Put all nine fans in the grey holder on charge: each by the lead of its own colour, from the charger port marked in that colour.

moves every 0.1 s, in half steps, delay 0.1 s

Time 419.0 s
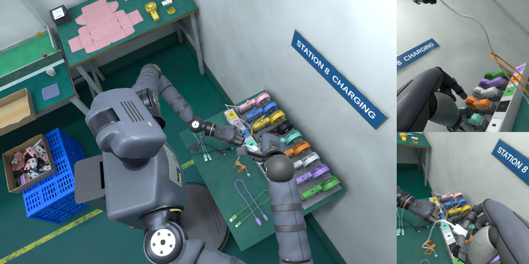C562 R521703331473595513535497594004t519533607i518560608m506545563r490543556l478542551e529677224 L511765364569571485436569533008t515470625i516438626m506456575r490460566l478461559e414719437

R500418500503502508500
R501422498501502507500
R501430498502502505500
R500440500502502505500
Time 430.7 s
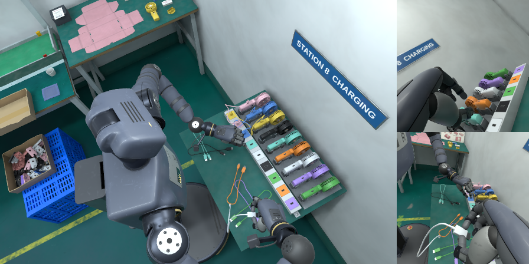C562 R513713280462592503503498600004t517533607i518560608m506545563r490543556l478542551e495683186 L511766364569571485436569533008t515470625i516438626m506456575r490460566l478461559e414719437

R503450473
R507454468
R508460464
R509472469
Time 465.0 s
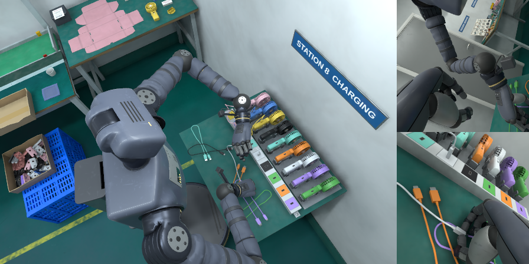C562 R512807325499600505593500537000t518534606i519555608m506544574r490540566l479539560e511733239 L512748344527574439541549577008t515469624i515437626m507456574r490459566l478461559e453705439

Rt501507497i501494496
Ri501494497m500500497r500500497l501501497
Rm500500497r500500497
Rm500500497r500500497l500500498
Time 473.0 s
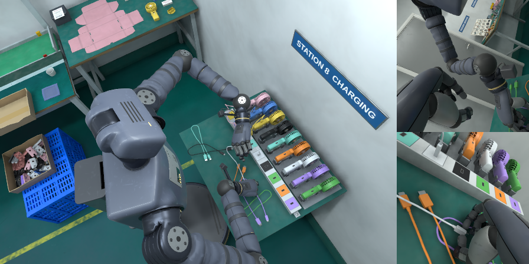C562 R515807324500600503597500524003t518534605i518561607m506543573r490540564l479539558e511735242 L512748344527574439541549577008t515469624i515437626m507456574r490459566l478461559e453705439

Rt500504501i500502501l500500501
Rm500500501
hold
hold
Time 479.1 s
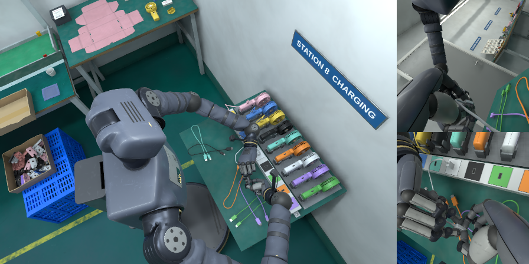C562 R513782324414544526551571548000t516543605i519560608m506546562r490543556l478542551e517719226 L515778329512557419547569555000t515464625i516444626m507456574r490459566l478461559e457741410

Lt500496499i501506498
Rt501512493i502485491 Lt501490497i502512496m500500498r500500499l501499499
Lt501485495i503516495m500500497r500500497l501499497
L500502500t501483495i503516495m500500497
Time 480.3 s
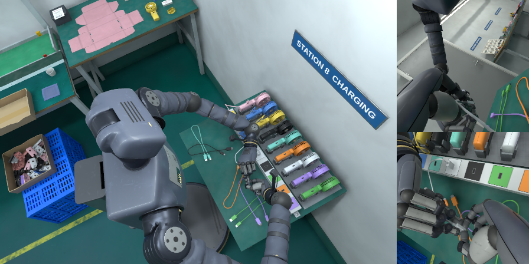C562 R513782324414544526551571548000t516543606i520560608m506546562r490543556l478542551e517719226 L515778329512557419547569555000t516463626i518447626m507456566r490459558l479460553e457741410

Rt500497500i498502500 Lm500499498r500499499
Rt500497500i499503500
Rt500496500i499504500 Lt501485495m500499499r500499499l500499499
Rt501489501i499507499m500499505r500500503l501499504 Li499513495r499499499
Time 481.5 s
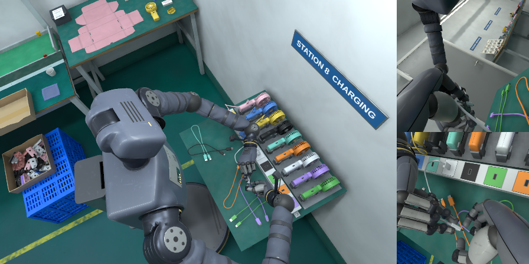C562 R515782321414544526551571548012t517528607i518566608m506543574r490541565l478540558e517719225 L515778329512557419547569555000t512463625i516447626m507455563r490457556l478458550e457741410

R543490459 L506486507
R545486456l500499501 L512472514502498501500
R544484458e502480484 L524466516510488506500e503476529
R537486463 L534468517518478510500
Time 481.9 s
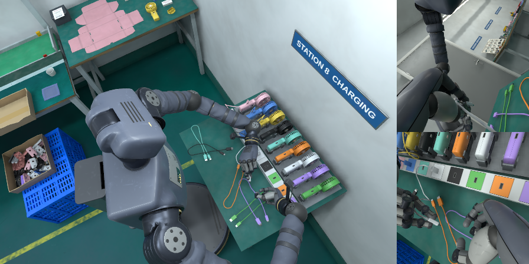C562 R525780312414544526551571548011t517528607i517566608m506543574r490540566l479539559e516717221 L517774331513558420545568557000t512463625i516447626m507455563r490457556l478458550e457740411

R522492479 L540472514520476510500
L542478513521474511500
L544480510523474512500
L542484509521474511500
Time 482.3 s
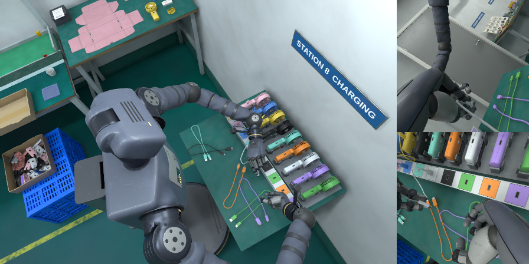C562 R529778309414544526551571548011t517528607i517566608m506543574r490540566l478539560e517714219 L526769334521572434527561575000t512463625i516447626m507455563r489457556l478458550e458734418

L543486507521474511500
L544488508521474511500e525464517
L544490508521474511500e530460517
L545492506521474511500e534460512
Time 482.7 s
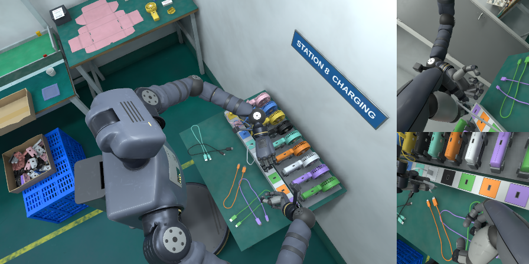C562 R529778309414544526551571548011t517528607i517566608m506543574r490540566l478539560e517714220 L536767337526584451506549587000t512463625i516447626m507455563r489457556l478458550e462727422

L545494506521472511500
L543494505521472513500
L544496503521474513500
L546496504521474511500
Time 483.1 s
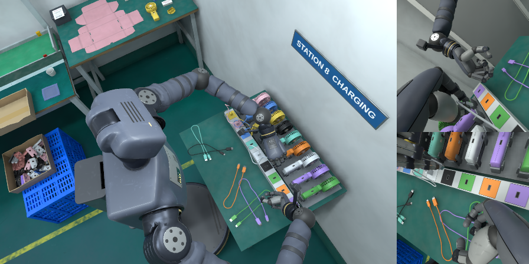C562 R529778309414544526551571548011t517528607i517566608m506543574r490540566l478539560e517714219 L546766339525592471484534593000t512463625i516447626m507455563r489457556l478458550e470718423

L545500506521474511500
L545502506521474511500
L545506506523474512500e548458473
L545508506522474514500e549462466
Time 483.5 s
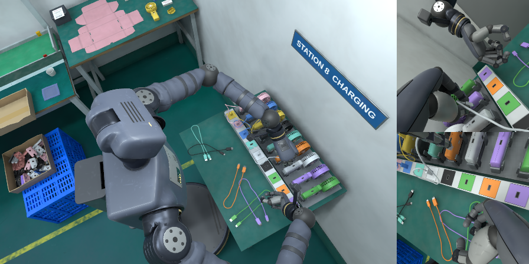C562 R529778309414544526551571548011t517528607i517566608m506543574r490540566l478539560e517714219 L556767341521597491464516592000t512463625i516447626m507455563r489457556l478458550e480709420

L546514504521472513500
L545520506521474511500
L538526507515482506500
L530530506507490503500
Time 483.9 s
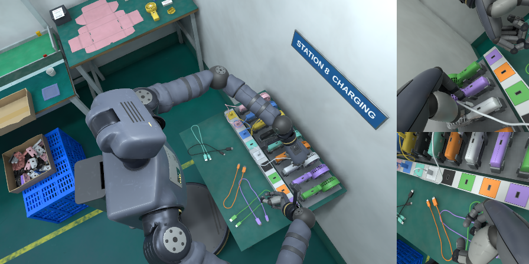C562 R529778309414544526551571548011t517528607i517566608m506543574r490540566l478539560e517714220 L566770343512599510446498584000t512463625i516447626m507455563r489457556l478458550e490703411

L514522504
hold
hold
hold
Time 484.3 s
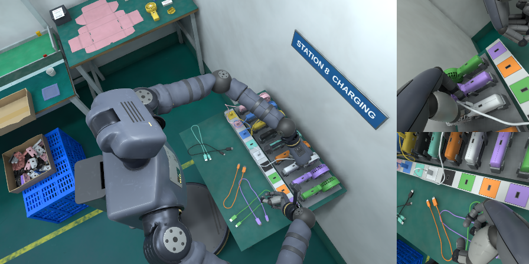C562 R529778309414544526551571548011t517528607i517566608m506543574r490540566l478539560e517714220 L569774344511599512444496583000t512463625i516447626m507455563r489457556l478458550e492705407

L497510501494488500500
L497522503487476501500
L497526503487478501500
L497522503492486499500
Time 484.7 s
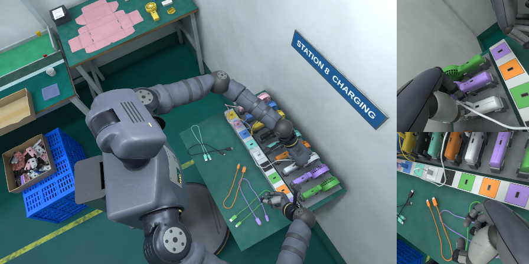C562 R529778309414544526551571548011t517528607i517566608m506543574r490540566l478539560e517714220 L568777344509599507435500576000t512463625i516447626m507455563r489457556l478458550e491707408

L497514501496492498500
hold
hold
hold
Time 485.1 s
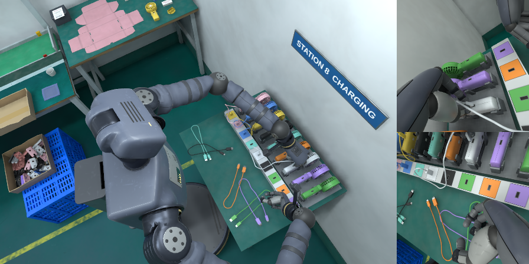C562 R529778309414544526551571548011t517528607i517566608m506543574r490540566l478539560e517714220 L568780344510599505431503573000t512463625i516447626m507455563r489457556l478458550e489709409

L502502501499500502500
L502504501
L504506500
L504508500
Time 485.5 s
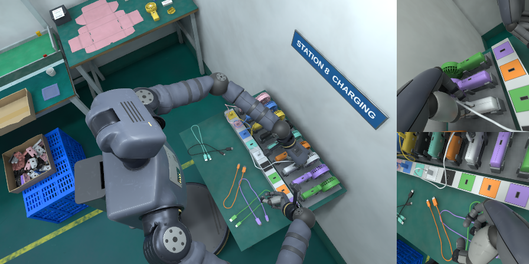C562 R529778309414544526551571548011t517528607i517566608m506543574r490540566l478539560e517714220 L568780344509600505431503573000t512463625i516447626m507455563r489457556l478458550e489710408

L500508500
L497508501
R500500500
hold
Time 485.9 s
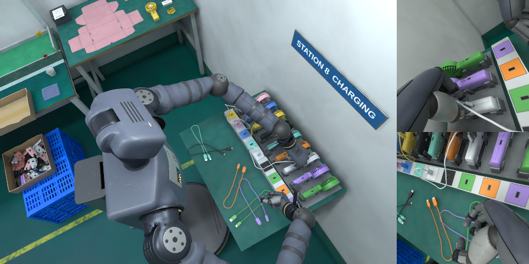C562 R529778309414544526551571548011t517528607i517566608m506543574r490540566l478539560e517714220 L568781344509599505431503573000t512463625i516447626m507455563r489457556l478458550e489710407

hold
L499504502500510500500
L499504502500522500500
L499504502500528500500
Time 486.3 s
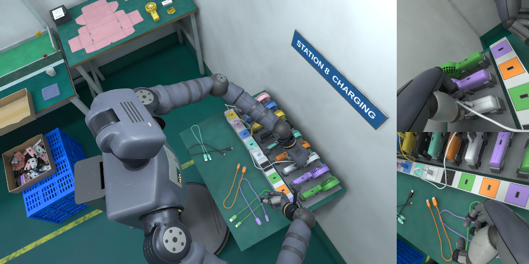C562 R529778308414544526551571548011t517528607i517566608m506543574r490540566l478539560e517714220 L568781344509599504435503576000t512463625i516447626m507455563r489457556l478458550e489710407

L497504501500528500500
L497504501500528500500
L497504501500526500500
L497504501499516502500
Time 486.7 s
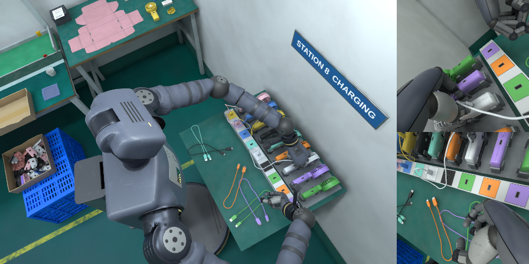C562 R529778309414544526551571548011t517528607i517566608m506543574r490540566l478539560e517714220 L568781344510599502452503588000t512463625i516447626m507455563r489457556l478458550e490712406

hold
hold
L500504500t504483494i503517493l500500501
Lt505474490i505525489m500501501r500500501
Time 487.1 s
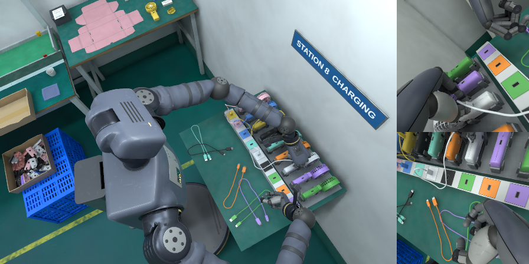C562 R529778309414544526551571548011t517528607i517566608m506543574r490540566l478539560e517714220 L568781344510600501456503590000t512463625i516447626m507455563r489457556l478458551e490712405

L499506502t506468486i506531484l501500501
L497510503l501500500
L497512503i506531484m500499500r500499499
L497514503502500501500m500499499
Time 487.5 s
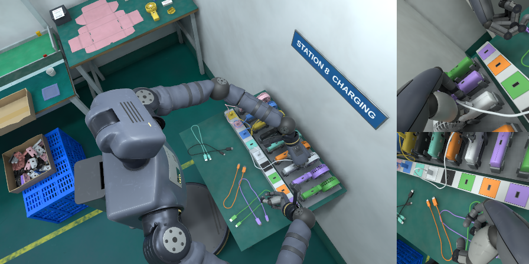C562 R529778308414544526551571548011t517528607i517566608m506543574r490540566l478539560e517714220 L568782344510600501457504590000t511461625i517447626m507456564r490457557l478458551e490713405

hold
L498514506
Le500498500
Lt509470486
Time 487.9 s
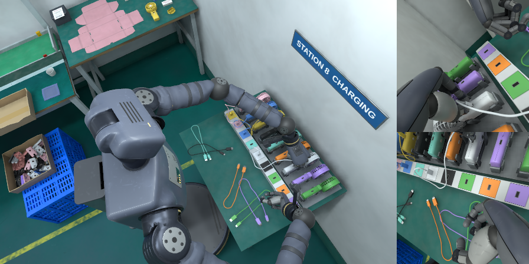C562 R529778308414544526551571548011t517528607i517566608m506543574r490540566l478539560e517714220 L568782344510599501456504590000t510461625i517447626m507455563r490457556l478458551e490713404

hold
L497514503
L499508502
L499502502
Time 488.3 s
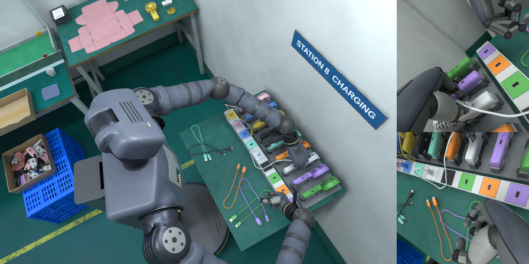C562 R529778308414544526551571548011t517528607i517566608m506543574r490540566l478539560e517714220 L568782344510599501456503590000t511461624i517447626m507455563r490457556l478458551e490712405

L499502502
L499502502
hold
hold
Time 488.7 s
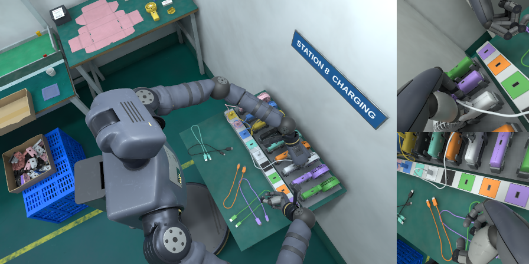C562 R529778309414544526551571548011t517528607i517566608m506543574r490540566l478539560e517714220 L568782344510600501456503590000t511461624i517447626m507455563r490457556l478458551e490712405

Lt510470486
Lt510473489i505528487
Lt509477491i504524489
L499502502500496500500t509480493i504521492
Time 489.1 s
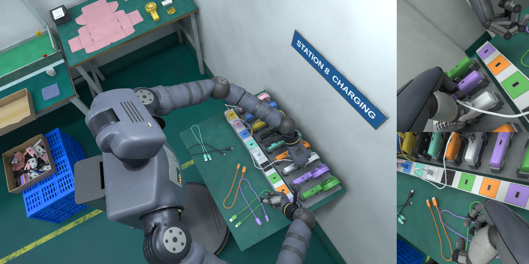C562 R529778309414544526551571548011t517528607i517566608m506543574r490540566l478539560e517714220 L568781344510600501456503590000t511462625i517447626m507455563r490457556l478458551e490712405

L500502500500484500500t508481494i503518493
L500502500500472500500t508482494i503516494
L501502503500466500500t504482494
L500502500500468500500
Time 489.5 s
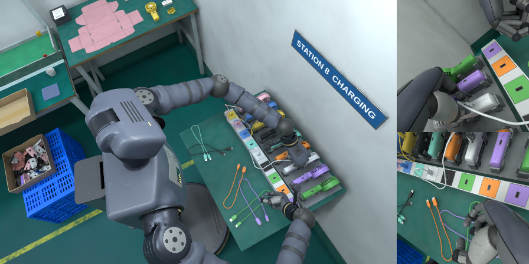C562 R529778309414544526551571548011t517528607i517566608m506543574r490540566l478539560e517714220 L568781344509600503444503583000t513464625i517448626m507455563r490457556l478458551e490711406

L498502499500482500500
L500502500t505482495
Lt505483495i501514495
hold
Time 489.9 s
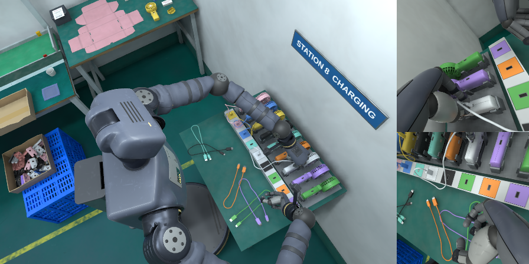C562 R529778309414544526551571548011t517528607i517566608m506543574r490540566l478539560e517714220 L568781344509599504435503576000t511464625i519449626m507455563r490457556l478458551e490709407

hold
L502504501
hold
hold
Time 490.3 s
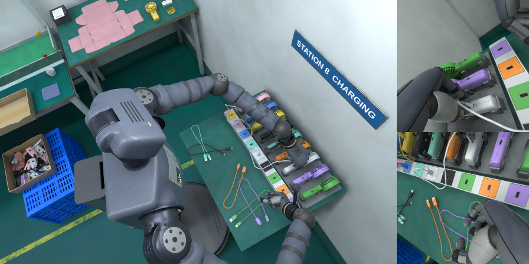C562 R529778309414544526551571548011t517528607i517566608m506543574r490540566l478539560e517714220 L569782344509599504435503576000t511463625i520449626m507455563r490457556l478458551e490709407

L500502500
L501500498t505486496i499511496m500501502r500501501l500500501e504492500
Lt504494498i498502498m500501505r500501502l500500503
Lt504502499i498493500m500502508r500504506l501502507
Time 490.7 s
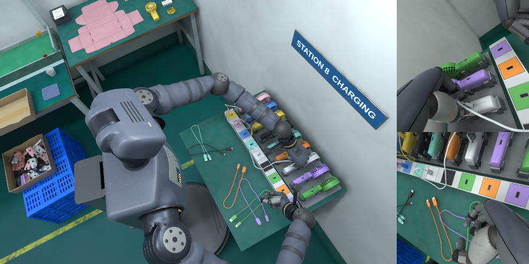C562 R529778309414544526551571548011t517528607i517566608m506543574r490540566l478539560e517714220 L569781344509599504435503576000t511464625i518449626m507455564r490457557l478458552e490709407

L500500500t504503499i498490500m500500506r500502507l501503507
Lt504503499i498490498m499500506
Li498494499r500499503l500500502
Li499498500m500500502r500500502l500500501
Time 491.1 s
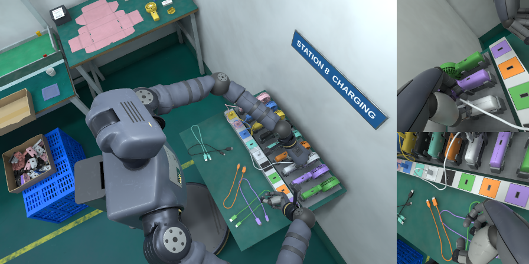C562 R529778309414544526551571548011t517528607i517566608m506543574r490540566l478539560e517714220 L569782344509600504435503576004t515467624i516439625m506456573r490460564l479461559e491708407

Li500500501m500500501
Lt499500500
Li500501500
hold
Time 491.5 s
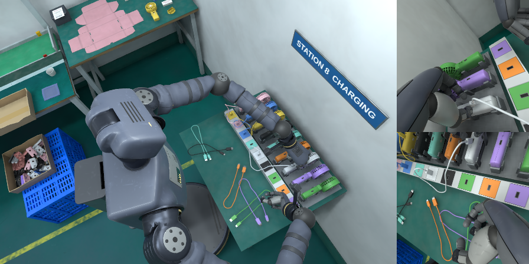C562 R529778309414544526551571548011t517528607i517566608m506543574r490540566l478539560e517714220 L569781344509600504435503576006t515468624i516438625m506456574r490460566l478461560e491708407

hold
hold
hold
hold
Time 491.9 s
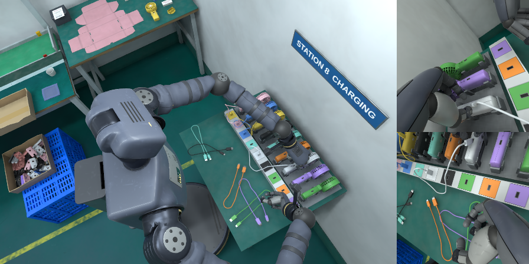C562 R529778309414544526551571548011t517528607i517566608m506543574r490540566l478539560e517714220 L569781344509600504435503576005t515468624i515439625m506456574r490460566l478461560e491708407

hold
hold
hold
hold
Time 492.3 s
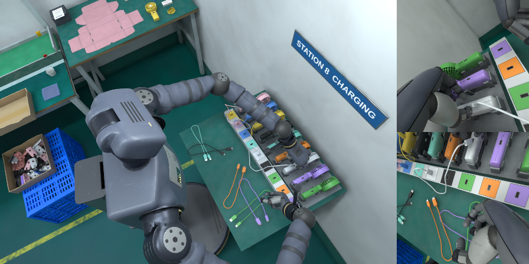C562 R529778309414544526551571548011t517528607i517566608m506543574r490540566l478539560e517714220 L569781344509600504435503576005t515468624i515439625m506456574r490460566l478461560e491708407

hold
Lt500501500i500499500
hold
L499500502502500496500
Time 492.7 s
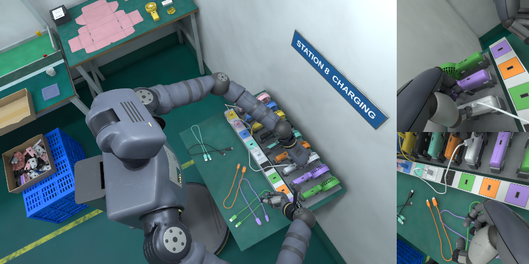C562 R529778309414544526551571548011t517528607i517566608m506543574r490540566l478539560e517714220 L569781344509600504435503576006t515468624i516438625m506456574r490460566l478461560e491708407

L495498507504502484500
L490496509506502474500
L488496508508504471500
L488498502509504469500
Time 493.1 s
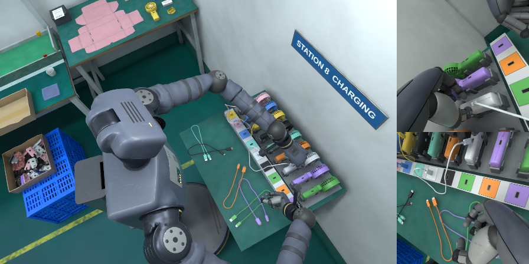C562 R529778309414544526551571548011t517528607i517566608m506543574r490540566l478539560e517714220 L568781345522597508437509577007t515469624i516438625m506456574r490460566l478461560e488709411

L489500500509504467500
L489502500509504467500
L492502499509504467500
L492504499509504469500
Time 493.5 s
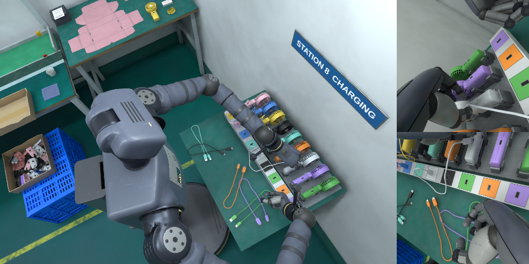C562 R529778309414544526551571548011t517528607i517566608m506543574r490540566l478539560e517714220 L567781345545588513443518580007t515469624i516438625m506456574r490460566l478461560e480718414

L490506498509504469500
L488506497509504467500
L487510495509504467500
L488512493510502472500
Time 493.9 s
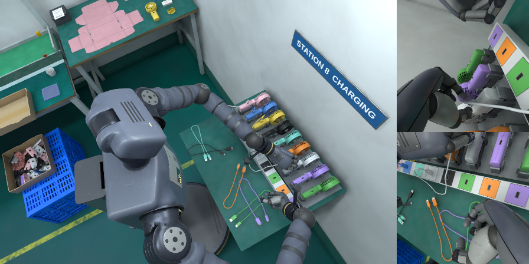C562 R529778309414544526551571548011t517528607i517566608m506543574r490540566l478539560e517714220 L565781345565574516450525583007t515469624i516438625m506456574r490460566l478461560e469731413

L490514492507500483500
L492512492
hold
hold
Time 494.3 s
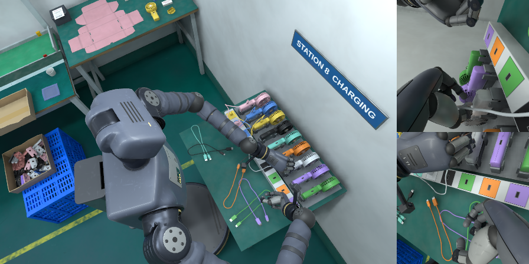C562 R529778309414544526551571548011t517528607i517566608m506543574r490540566l478539560e517714220 L563784343572567519453527584007t515469624i516438625m506456574r490460566l478461560e461739408

L500500500
hold
hold
hold
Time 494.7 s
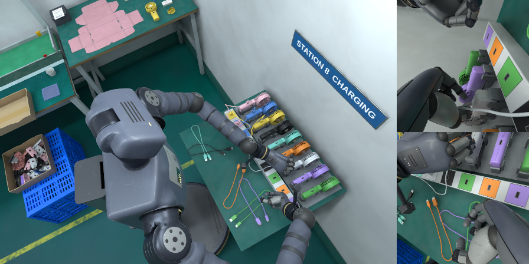C562 R529778309414544526551571548011t517528607i517566608m506543574r490540566l478539560e517714220 L563784343572567519453527584007t515469624i516438625m506456574r490460566l478461560e460740408

L502498505490502494500
L502496510480504490500
L499498508
hold
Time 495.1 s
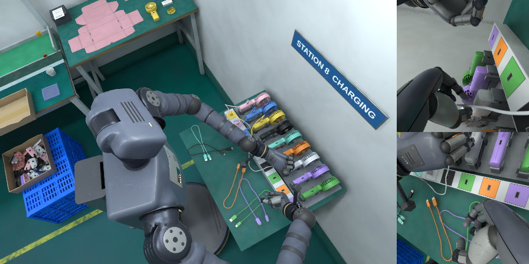C562 R529778309414544526551571548011t517528607i517566608m506543574r490540566l478539560e517714220 L564783344575565512456536582007t515469624i516438625m506456574r490460566l478461560e457742407

L500500500498500499500
hold
L500500500
hold
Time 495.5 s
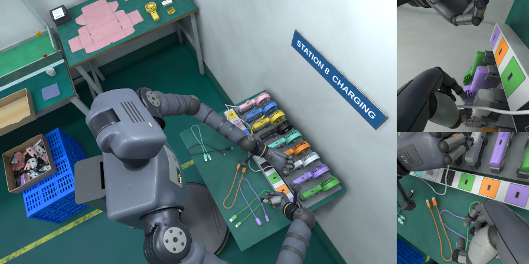C562 R529778309414544526551571548011t517528607i517566608m506543574r490540566l478539560e517714220 L564783344576565511456537582007t515469624i516438625m506456574r490460566l478461560e456743407

hold
hold
L502500501t501499500i500501500
L503500503t500495500i500504500
